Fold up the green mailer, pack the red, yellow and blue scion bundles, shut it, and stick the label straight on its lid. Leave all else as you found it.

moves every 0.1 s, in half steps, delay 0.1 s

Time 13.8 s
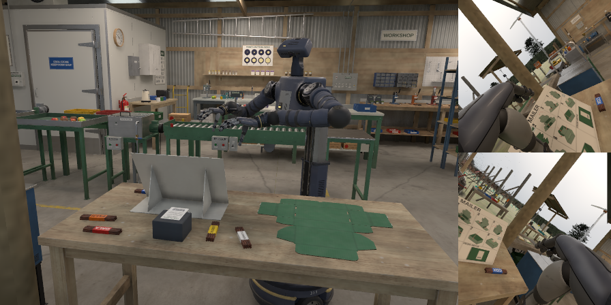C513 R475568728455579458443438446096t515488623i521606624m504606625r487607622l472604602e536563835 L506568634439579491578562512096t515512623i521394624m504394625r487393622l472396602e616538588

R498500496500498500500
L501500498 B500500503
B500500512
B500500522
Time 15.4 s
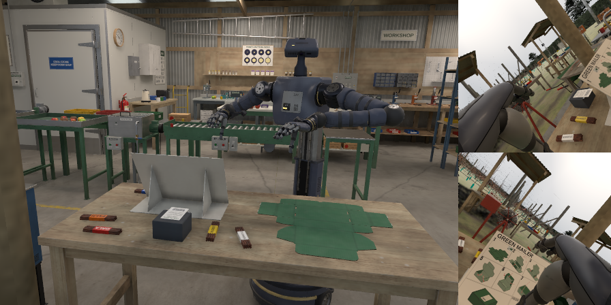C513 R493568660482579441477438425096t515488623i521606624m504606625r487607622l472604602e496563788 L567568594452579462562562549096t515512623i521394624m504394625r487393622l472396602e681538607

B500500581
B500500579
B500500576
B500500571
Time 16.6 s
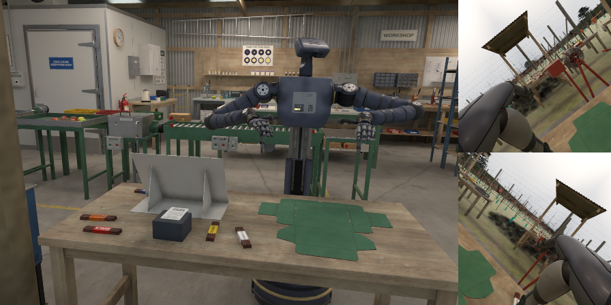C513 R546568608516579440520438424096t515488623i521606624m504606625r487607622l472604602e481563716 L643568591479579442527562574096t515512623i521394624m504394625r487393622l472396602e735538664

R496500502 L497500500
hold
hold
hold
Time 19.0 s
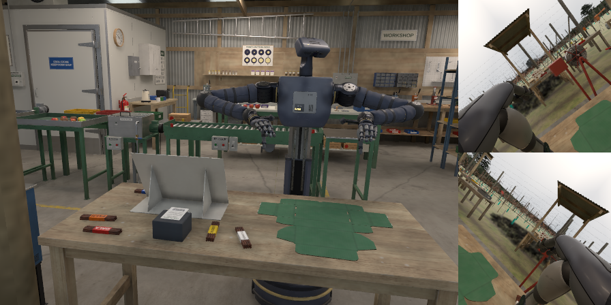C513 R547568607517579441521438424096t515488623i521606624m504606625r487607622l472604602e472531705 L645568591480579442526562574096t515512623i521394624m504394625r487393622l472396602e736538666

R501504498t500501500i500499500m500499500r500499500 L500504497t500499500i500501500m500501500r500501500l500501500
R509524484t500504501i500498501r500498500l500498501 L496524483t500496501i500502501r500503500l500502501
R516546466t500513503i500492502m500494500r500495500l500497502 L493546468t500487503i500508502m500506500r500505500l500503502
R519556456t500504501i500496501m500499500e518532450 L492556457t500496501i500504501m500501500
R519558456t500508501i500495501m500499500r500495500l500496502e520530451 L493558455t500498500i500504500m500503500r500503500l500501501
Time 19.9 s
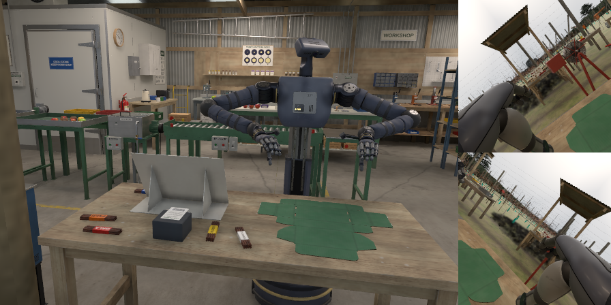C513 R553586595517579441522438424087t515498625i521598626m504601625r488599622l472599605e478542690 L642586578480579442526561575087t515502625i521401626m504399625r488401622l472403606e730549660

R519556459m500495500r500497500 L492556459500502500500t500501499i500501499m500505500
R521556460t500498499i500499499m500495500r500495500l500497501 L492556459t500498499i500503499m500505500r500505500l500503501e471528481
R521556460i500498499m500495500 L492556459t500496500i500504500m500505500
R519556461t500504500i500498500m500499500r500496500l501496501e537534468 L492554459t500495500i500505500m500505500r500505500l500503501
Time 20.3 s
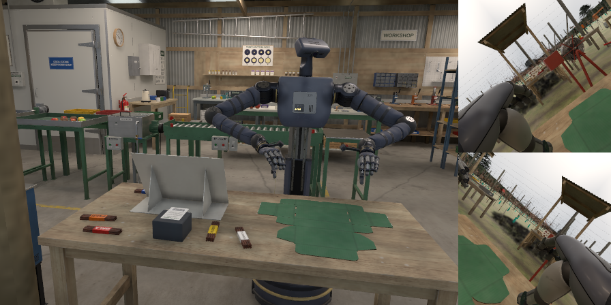C513 R557598586517579441522438424077t515502625i521593626m504595625r488593622l472594607e485552683 L640598569480579442527561574079t515500624i521406625m504406625r488407622l473406607e724557657

R518556460t500501500i500497500m500497500r500497500e539532470 L492556459t500497500i500502500m500501500l500502501
R518554460t500504500i500496500m500498500r500495500l500496501e542538472 L492556459t500491500i500505500m500502500r500505500l500504501
R519556461502500501500t500513500i500492500m500495500l500497501e545542478 L492556459t500497500i500503500m500503500l500504501
R519556461t500503500i500495500m500495500r500495500l500495501e548542480 L492554459t500496500m500502500r500504500l500504501
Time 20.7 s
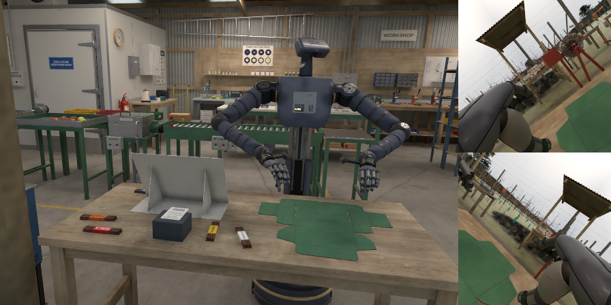C513 R561610577517579441521438424070t515505625i521589625m504591625r488588622l473590608e494560676 L638611560479579442527561574069t515494624i521410625m504409625r488412621l473409609e716564654

R519554459t500502499i500496500m500495500e552540479 L492554459t501488500i500507500m500505500r500503500l500503500
R519556459t500501499i500496500m500495500r500495500l500495500e556540480 L492554459t500496500i500505500m500505500r500505500l500505500
R521556460t500503500m500495500e561542483 L494554458499500502500t500498500i500505500m500505500
R518550463i500498500m500499500e561540486 L493552462m500505500
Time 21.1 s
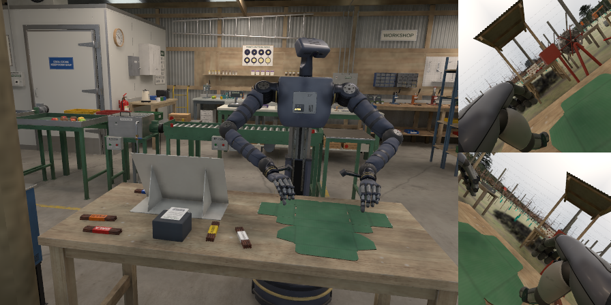C513 R566625567517579441522439424056t515512624i521582625m504584625r488582622l473583609e508571671 L636624550479579442527561574054t515485625i521417625m504416625r488418621l473416609e702574651

R511532478t500510500i500494500m500497500e539524494 L495534478500500500500t500495500i500503500m500501500
Rt500503500i500498500m500499500 Lt500501500i500501500m500502500
Rt500498500i500501500m500498500 Lt500501500
hold
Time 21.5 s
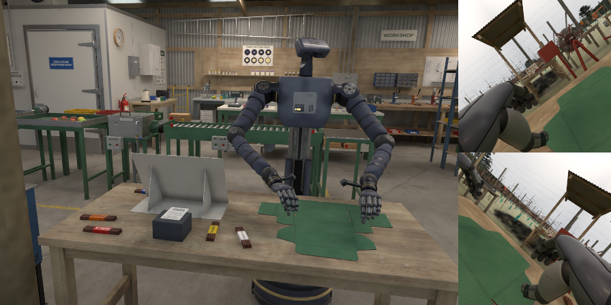C513 R568630562517579441522439424046t515518624i521577625m504581625r488581622l472582609e514574670 L635630546479579442527561574050t515484625i521420625m504418625r488419622l473417609e697577651

hold
hold
R503524500 L499524502
R503546503 L497546503
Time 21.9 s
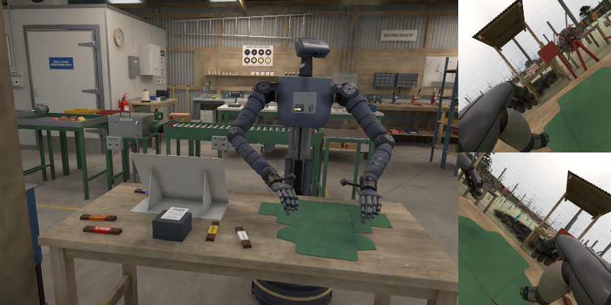C513 R568630562517579441522439424052t515513625i521580625m504581625r488581622l472582609e515576670 L635630546479579442527562574052t515486625i521420625m504419625r488419622l473417609e696579651

R502552504 L496552505e463530513
R502544501 L499542502e471516504
R502534501 L500532500
R500524500500498500500 L500524500
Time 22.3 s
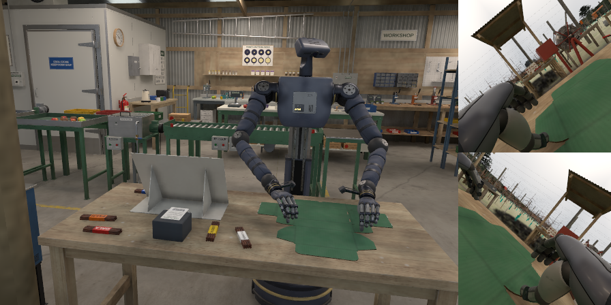C513 R569641563517579441522439424052t515513625i521580625m504581625r488581622l472582609e522581671 L635641546479579442527561574052t515486625i521420625m504419625r488419622l473417609e689583653

R500512500 L500512500
hold
Lt500503500
Rt499496500
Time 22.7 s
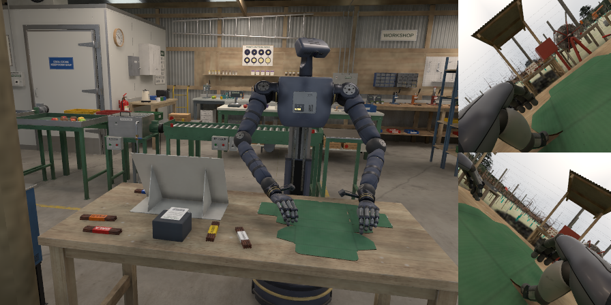C513 R569643563517579441522439424049t515516624i521580625m504581625r488581622l472582609e523580671 L635643547479579442527562574050t515484624i521420625m504419625r488419622l473417609e688583652

R501506498t499495500 L500504500t500504500
R506504500 L495504503500502500500
R513504500500498500500t500494500 L488504505t499505500
R513504503 L485502508500504500500t500506500
R508504506502496501500t502493501 L484502513500504500500
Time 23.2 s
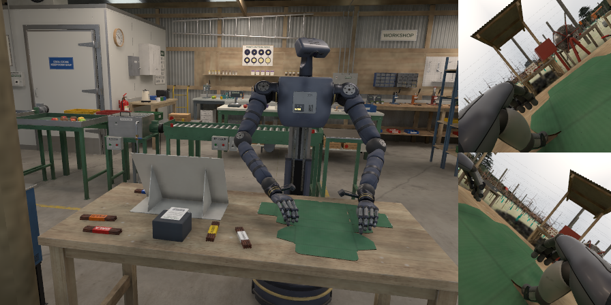C513 R570643563518579442523439424050t513516624i521580625m504581625r488581622l472582609e523581670 L634643547478579442527562574050t514484624i521420625m504419625r488419622l473417609e688583653

R496504517 L482504521501506498500t502506500
R485504527503498500500t503492501 L476504532503512500500
R476504535504496501500 L472504539503516500500t502507501
R472504536504496501500t501491500 L470504542504518498500t503507501
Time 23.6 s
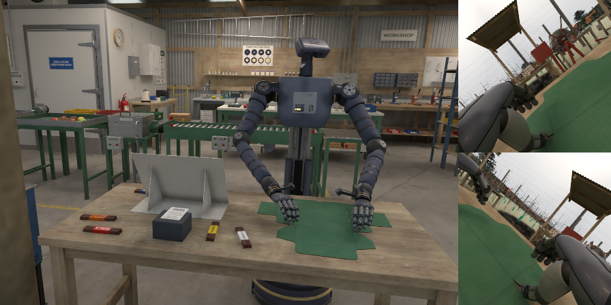C513 R569643567519580443525440424049t516516624i521580625m504581625r488581622l472582609e518581674 L630643552475579444532561572050t514485624i521420625m504419625r488419622l473417609e691584655

R470506535504496501500t500491500 L467504543505520497500t503507501
R473506535504496501500t499491500 L468504541504520498500t503508501
R472506536504494501500t498491500 L467504543504520498500
R472506536503494503500t497490500e461486522 L468506544505518497500t504508500
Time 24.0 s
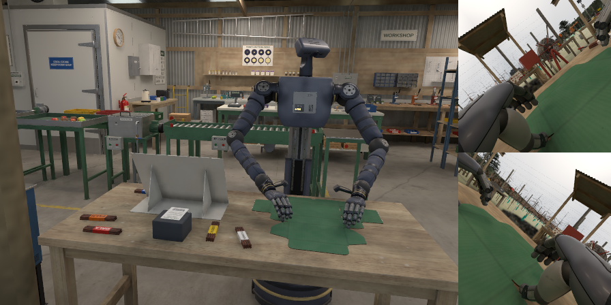C513 R564643573519582445527442423050t517515624i521580625m504581625r488581622l472582609e512580678 L624643560470581449542559569051t513485624i521420625m504419625r488419622l473417609e694584656

R472506536505494504500 L467506545505518497500
R472506536506494502500t497489500 L465506544504518498500t505509500
R474506533504494501500t497490500 L469506540504516498500
R480508527504494501500t497490500 L476506535506512500500
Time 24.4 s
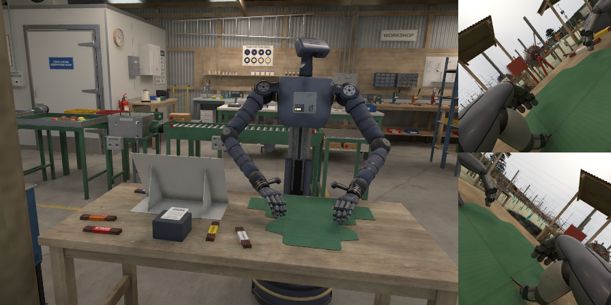C513 R558643580520583449531445423051t516514624i521580625m504581625r488581622l472582609e504577683 L618643568466583455552556564051t513486624i521420625m504419625r488419622l473417609e696583657

R489508517t497490500 L483506523t505509500
Lt505509500
Rt498489500
Lt506509500
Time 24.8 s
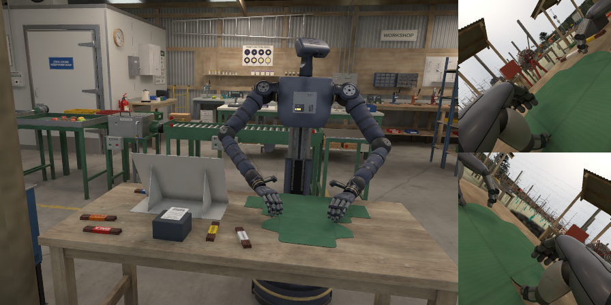C513 R556643584522584450533446423051t515514624i521580625m504581625r488581622l472582609e501576685 L615643572464584459555555563052t514486624i521420625m504419625r488419622l473417609e697583658

B499500500
B491500500
B479500500
R499506510t499487500 L496506515 B472500500
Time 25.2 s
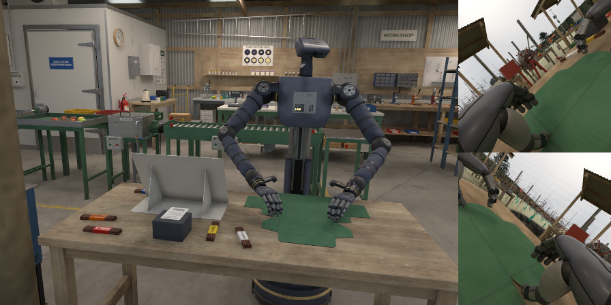C513 R556643587522584450533446422049t512517624i521580625m504581625r488581622l472582609e502576689 L615643575464584459555555563049t516484624i521420625m504419625r488419622l473417609e698583662

Rt501485500 Lt504512500 B477500500
Rt502486499 Lt503512500 B489500501
Rt503489499 Lt501510500
Rt503493499 Lt500507500
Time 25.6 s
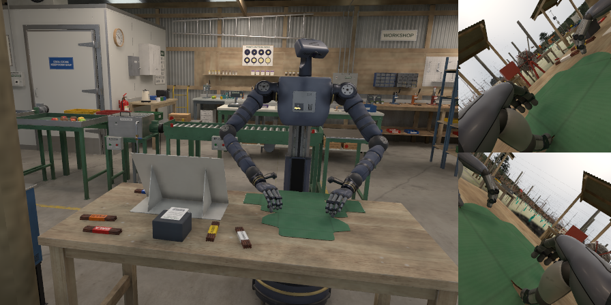C513 R557642595521584450533446423058t513507624i521580625m504581625r488581622l472582609e503576696 L616642584463583459555555563056t520491624i521420625m504419625r488419622l473417609e699583668

Lt497505501
Rt501497501 Lt495504501
Rt500497501 Lt494505501
Rt501497501 Lt492505500
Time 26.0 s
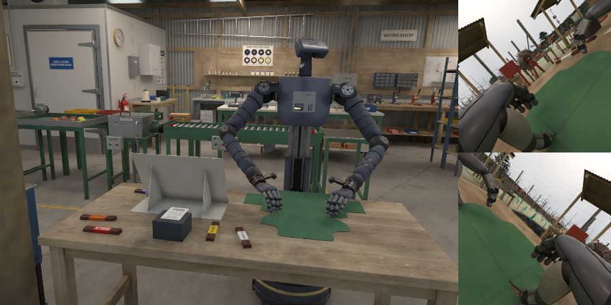C513 R557642595521584451533446422056t515509624i521580625m504581625r488581622l472582609e503576695 L617642583463584460555554563054t521489625i521420625m504419625r488419622l473417609e699583668

Rt501497500 Lt491505500
Rt501498500 Lt490504500
Rt500499500 Lt490505500
R500502494500500500500t500499501 L500502494500500500500
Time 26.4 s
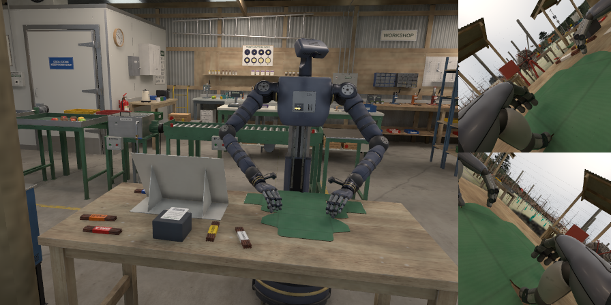C513 R557643594521584451533446422054t516511624i521580625m504581625r488581622l472582609e503576695 L616643583463584460555554563052t517486625i521420625m504419625r488419622l473417609e699583668

R500488494t500499501 L500486494t492506499
R501468496 L500468497
R503452500500498500500t499501500i500501500m500501500r500501500l500501500 L499450502t500501500
R506442508502496501500t499502500 L498440514t505496500
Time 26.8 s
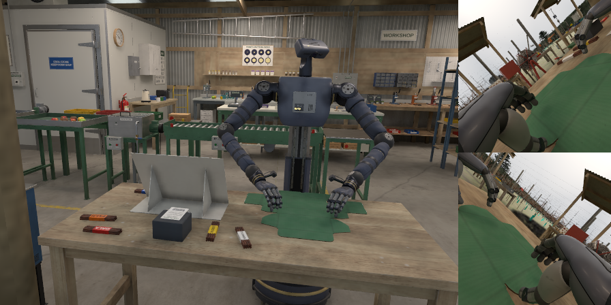C513 R557637593522585452534447422055t516510625i521580625m504581625r488581622l472583609e499571694 L616637582463584460555554564057t509492624i521420625m504419625r488419622l473417609e704574661

R510444513503490505500t499500500i500503500m500503500r500503500l500503500 L499440533
R516466521508482509500 L500464565499498502500
R522488529511474512500t500497500i500504500m500504500r500504500l501501501 L498488590497496503500
R526498535510470513500i500503500l501501500 L497498602t501499500e533504536
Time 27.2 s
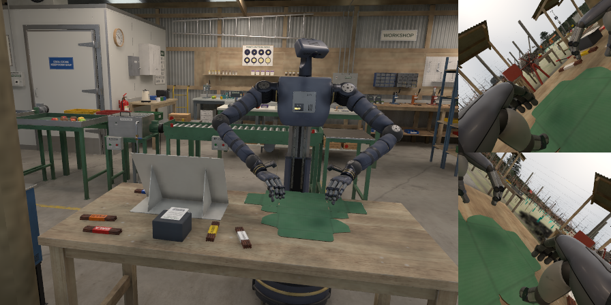C513 R560630598522588459546453425059t515510625i521584625m504584625r488584622l472586609e493558688 L616629595463583458553555564053t514488624i521420625m504419625r488419622l473417609e713567662

R527502536511470515500t500495500i500505500m500505500r500505500l500503500 L496496604496498502500e528504534
R527504536511470515500 L496498607496496502500e525510539
R527504536511468515500t500495500i500505500m500505500r500505500l500504499 L496498604497496503500e520514541
R527506536514468514500l500504499 L496498604497498503500e518516541
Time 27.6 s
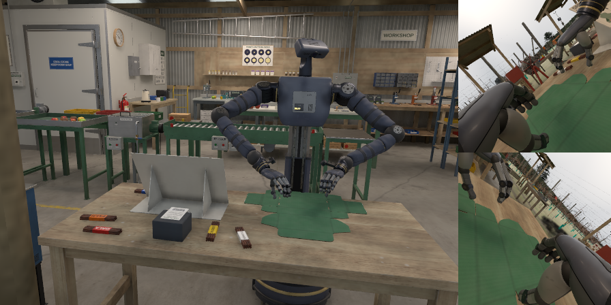C513 R566630607520594471567465435069t515505625i521589625m504589625r488589622l472590609e493549682 L616628618463582455551558564053t515487624i521420625m504419625r488419622l473417609e718569670

R528504534514470514500t500495500i500504500m500504500r500505500l500506498 L496498604496498502500e512518542
R528504534513470516500i500503500m500503500r500503500 L496500604496496502500e509520542
R527504536511468515500t500495500i500505500m500505500r500505500l500504498 L496500604497496503500e506522542
R527504536511468515500r500503500l500503499 L496498604497498503500e502524544
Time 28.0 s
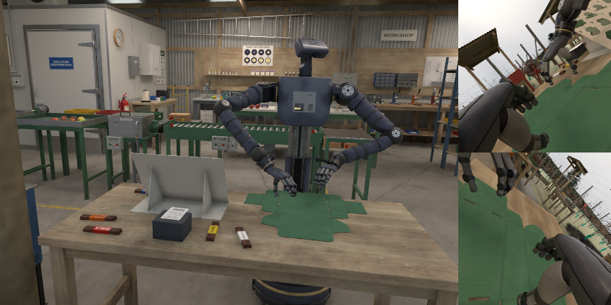C513 R572632615514598484584479450079t515500625i521594625m504594625r488594622l473594607e497539672 L616627641463580452548560564053t515487624i521420625m504419625r488419622l473417609e720573679

R527504536513470516500t500495500i500505500m500505500r500505500l500505498 L496498604496498502500e499524544
R528504534513470516500i500503500r500503500l499505498 L496498604496496502500e495526546
R530506536511470515500t500496499i500504500m500504500r500505500l499505498 L496498601497496503500e493526546
R529506537511470515500m500503500r500503500 L496498591497498503500
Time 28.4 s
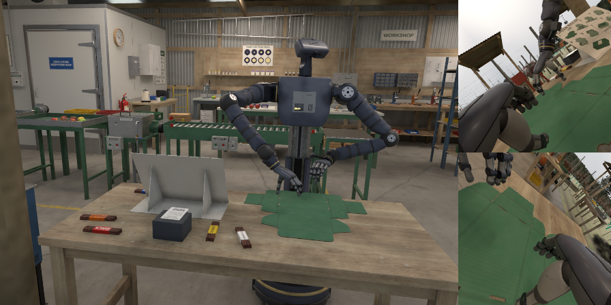C513 R577633622507600494594492467089t515495625i521599625m504598625r488599622l472599605e503532665 L615626660463578449546563563053t515487624i521420625m504419625r488419622l473417609e720577686

R525504532512472513500 L496500570
R514502517506484508500 L497500537
L499500510500500500500
hold
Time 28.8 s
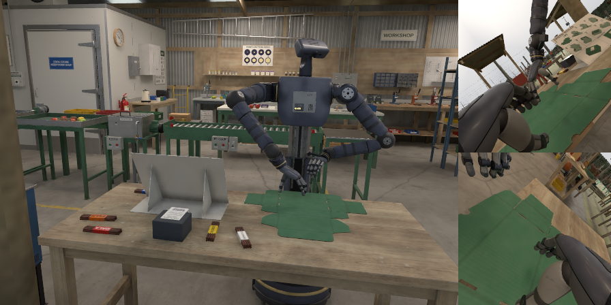C513 R581633628499600500598501482093t515493624i521601625m504601625r487601622l472600605e511528659 L615626673462577448544564563053t515487624i521420625m504419625r488419622l473417609e719581694

hold
hold
R507528501500502500500 L501530496
R514556502 L504560493
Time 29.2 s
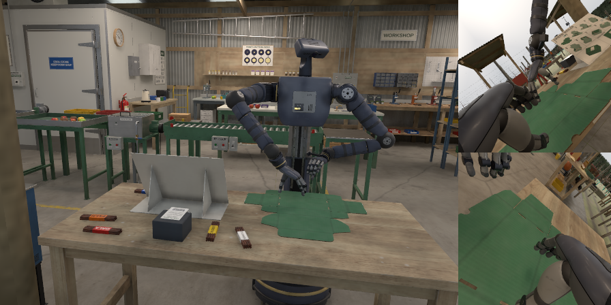C513 R581634627500600500598500481093t515493624i521601625m504601625r487601622l472600605e511528659 L615627672462577448545564563053t515487624i521420625m504419625r488419622l473417609e719581694

R516562503500502500500 L503572490
R512552502500502500500 L502570491500502500500e480516493
R506542502 L502570494e476516491
R502532501 L501564490
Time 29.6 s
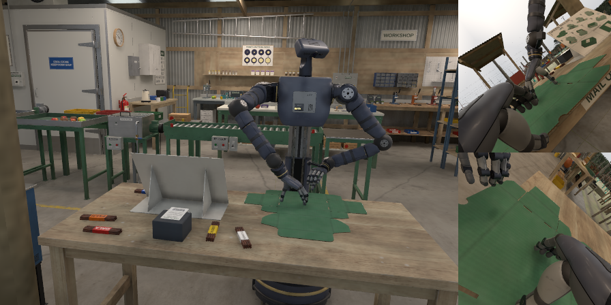C513 R584647628500600500598500480092t515493624i521601625m505600625r487601622l472600605e516540659 L615644670462577448545564562053t515487624i521420625m504419625r488419622l473417609e714585693

R499524502 L498548472
R496522502 L493526455
Rm499503502 L493502452
R496522502t501500501m499504502 L494486461
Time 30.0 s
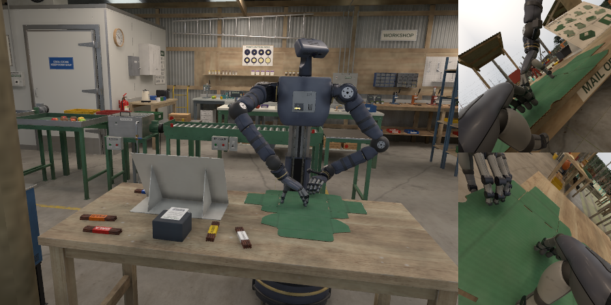C513 R585647628501600499598498480093t515492624i521601625m505599624r487601622l472600605e515542660 L614650663462577448545564562053t515487624i521420625m504419625r488419622l473417609e711587691

L497488479
Rt501501501m498506502 L499494492500502500500
L500498494
Rm498507502 Lt500498500
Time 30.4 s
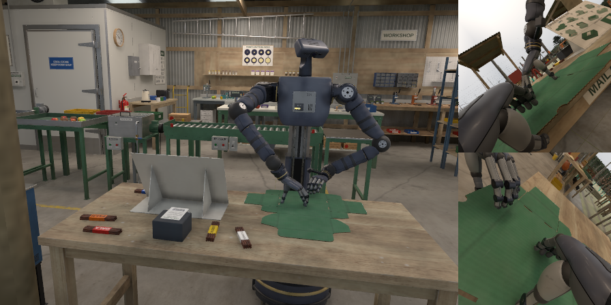C513 R585647628502600499598498480092t515492624i521601625m504599624r487601622l472600605e515542660 L614648661462577449546564562054t515488624i521420625m504419625r488419622l473417609e712586689

L500496494
Rm498508502 L499472492
L497448485t499497500
Rm498509502 L496438473501498498500e519480484
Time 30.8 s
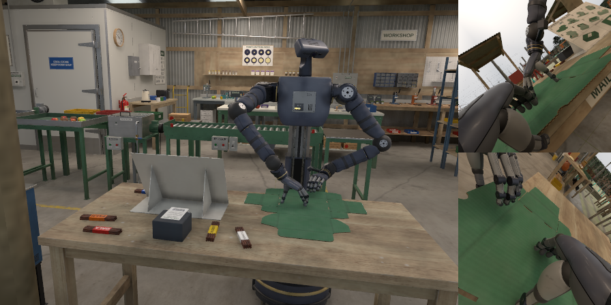C513 R584647628502600498598498480092t515493625i521601625m504599625r487601622l472600605e514542660 L614643660462577449546564562055t516490624i521420625m504419625r488419622l473417609e714584689

Rm498509501 L493438462505494497500t499495501e512482479
L490448450510490495500t499494501e504488477
Rm498510501 L488460440512488492500t499493500e493494474
L487476432512486492500t499491500e485500469
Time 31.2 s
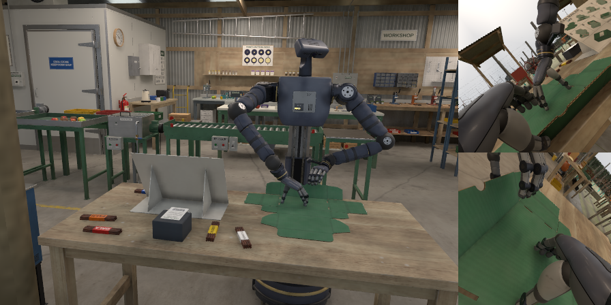C513 R584647627502600498598497480092t515493625i521601625m503600626r487601622l472600605e514542661 L612632651468581451544559568059t515493625i521420625m504419625r488419622l473417609e715581684

Rt502499500m499510500 L485490427514486493500t500488499
L485506425515484492500t500488499
Rm499510500 L488518427515484492500t500488499
Rt502498499 L491524440512488495500t500488499
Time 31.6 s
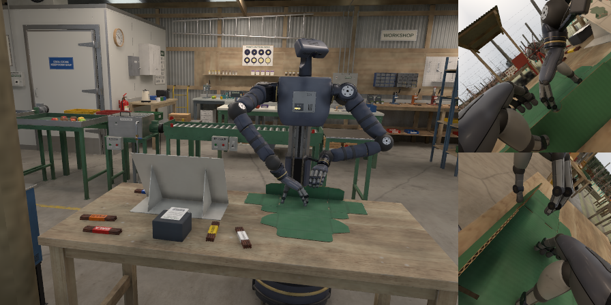C513 R584647627502600498598497480092t515494625i521601625m503600626r487601622l472600605e514542661 L610632640477587456540549577055t514490624i521420625m504419625r488419622l473417609e711582679

Rm499510500 L493526455508490496500
Rt502497499 L497522469t501489499
Rm500510500 L499520476501496498500
Rm500510500 L501520477
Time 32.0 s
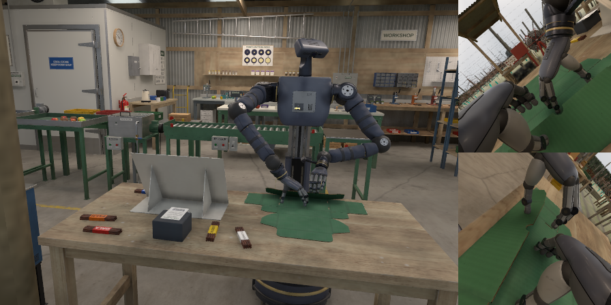C513 R584647628502600498598498480094t515492624i521601625m503601625r487601622l472600605e514543661 L609635634482590461536543583055t513489624i521420625m504419625r488419622l473417609e705584676

Rm501510500 Lt502487500e495500493
Rt501499500 L503518481497500500500t503486500
Rm501510500 L503518481t503485500
Rm501510500
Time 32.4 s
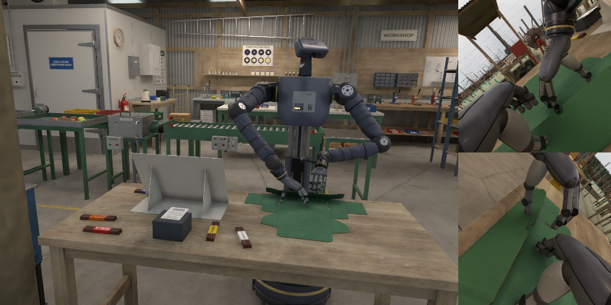C513 R584647628502600498598498479094t516492624i521601625m503601625r487601622l472600605e514543661 L609635634483591462536542583055t513489624i521420625m504419625r488419622l473417609e705584675

Lt504485499
Rm502510500 Lt504484499
L503514484
Rt500499500m502510499 L503508490493502502500t503490500
L505494507489506504500t502491500
L505480525490508505500t501492500i500503500m500503500r500502500l500502500
